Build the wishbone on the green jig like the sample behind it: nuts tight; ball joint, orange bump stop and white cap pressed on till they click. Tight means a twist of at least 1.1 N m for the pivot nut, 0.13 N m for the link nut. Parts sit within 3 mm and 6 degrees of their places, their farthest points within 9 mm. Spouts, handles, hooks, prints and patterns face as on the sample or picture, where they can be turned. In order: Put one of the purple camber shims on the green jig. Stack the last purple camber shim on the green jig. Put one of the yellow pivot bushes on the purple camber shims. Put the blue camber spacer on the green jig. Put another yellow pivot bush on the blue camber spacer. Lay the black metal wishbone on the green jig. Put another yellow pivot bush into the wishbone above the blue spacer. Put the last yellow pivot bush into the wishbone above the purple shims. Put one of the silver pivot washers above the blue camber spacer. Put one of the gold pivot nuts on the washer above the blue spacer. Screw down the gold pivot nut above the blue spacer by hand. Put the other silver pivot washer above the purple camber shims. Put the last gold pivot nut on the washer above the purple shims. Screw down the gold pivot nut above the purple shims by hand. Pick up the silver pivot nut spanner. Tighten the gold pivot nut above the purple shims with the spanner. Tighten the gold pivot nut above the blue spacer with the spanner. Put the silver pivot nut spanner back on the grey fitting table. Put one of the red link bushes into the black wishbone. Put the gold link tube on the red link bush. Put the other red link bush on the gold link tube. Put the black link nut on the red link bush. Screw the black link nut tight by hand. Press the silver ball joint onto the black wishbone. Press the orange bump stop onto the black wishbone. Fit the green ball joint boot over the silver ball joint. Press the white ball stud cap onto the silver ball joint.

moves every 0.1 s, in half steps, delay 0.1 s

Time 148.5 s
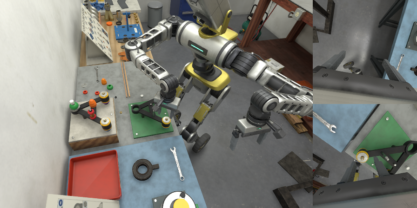C551 R513677382500600501406500535052e474628442 L593661330506597475403500478110e656631361

R417474551504466499500
R411492554504466499500
R409500556504468499500
R409506556504468499500
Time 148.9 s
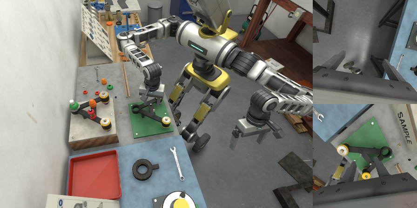C551 R494673394500600503400500510052e463626457 L592661330506597475402500478110e656631361

R407512556504466499500
R407514556504466499500
R409512556504466501500
R409510554504466501500
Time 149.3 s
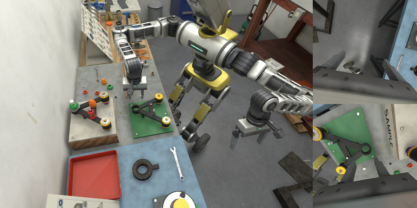C551 R474676406499600506401500484052e456627473 L592661330506597475403500478110e656631361

R409512554504468501500
R407512556504468501500
R407512556504466501500
R407514554502466502500
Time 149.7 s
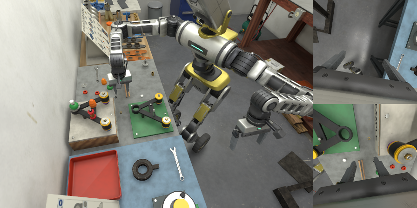C551 R453678419497600508408500460052e453628486 L593661330506597475403500478110e656631361

R409518554502466502500
R409522554503466504500
R409524554505466503500
R409524552503466504500
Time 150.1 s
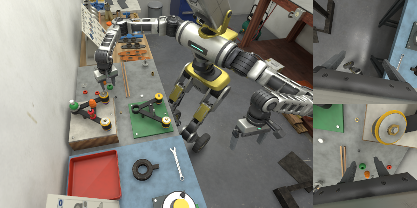C551 R433683431493599509421500438052e453629496 L593661330506597475403500478110e656631361

R411524552502466502500
R411524554503466504500
R409524554503466504500
R409524554503466504500
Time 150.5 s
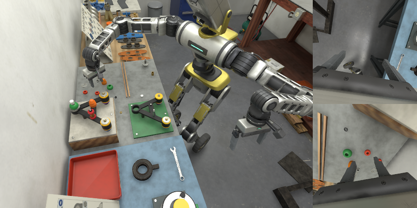C551 R413688443489599508439500421052e453630502 L593661330506597475403500478110e656631361

R411526552503466504500
R412530549501466504500
R418534547501468504500
R435538536501472504500
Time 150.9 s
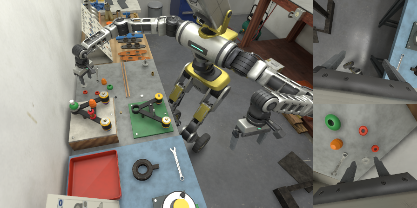C551 R394695454485599506460500408052e453633501 L592661330506597475402500478110e656631361

R455538523500478502500
R477524509500488502500
hold
hold
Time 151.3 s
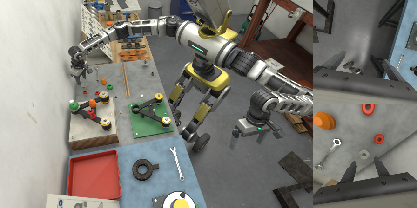C551 R388700457484599505470500405052e453635498 L592661330506597475403500478110e656631361

hold
R500522500
R500544502
R502544502
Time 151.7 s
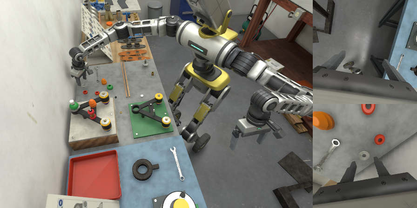C551 R388705457483598505470500405052e453637498 L593661330506597475403500478110e656631361

R502530500
R500516498
R500506500
hold
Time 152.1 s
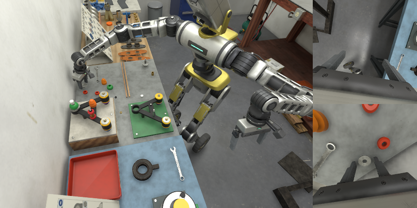C551 R388709457483598505470500405052e454639497 L592661330506597475403500478110e656631361

R500500500500500500460
R500500500500500500460
R500500500500500500460
hold
hold
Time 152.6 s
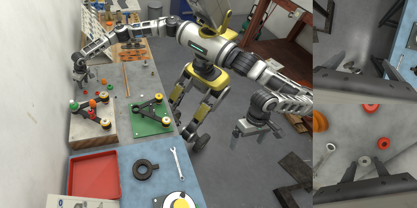C551 R388709457483598505470500405037e454639497 L593661330506597475403500478110e656631361

R500500500500500500463
hold
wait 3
R500482500
R506464497
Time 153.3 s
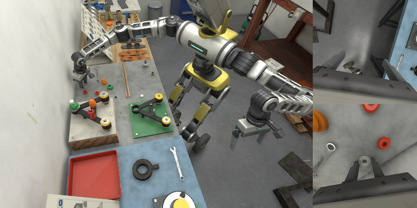C551 R388708457483598505470500405036e454638497 L592661330506597475403500478110e656631361

R533452489500496500500
R564450480500490500500
R583458476500488500500
R593472472500488498500e504480542
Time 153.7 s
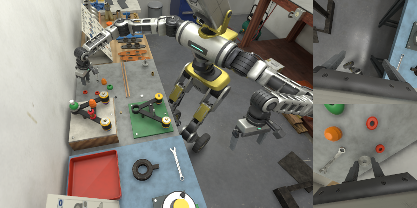C551 R400698454482598504476500403036e454633508 L593661330506597475403500478110e656631361

R597480470502488498500
R599482469502488498500
R599484469500488498500
R597484472500488498500
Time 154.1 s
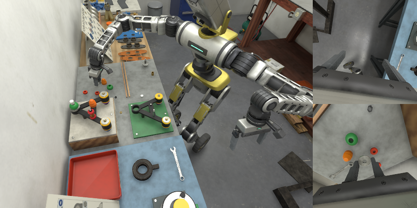C551 R421694447482598503485500401036e455631513 L593661330506597475403500478110e655631361

R599484471500488498500
R599484469500488500500
R599482469500488500500
R599482469500488498500
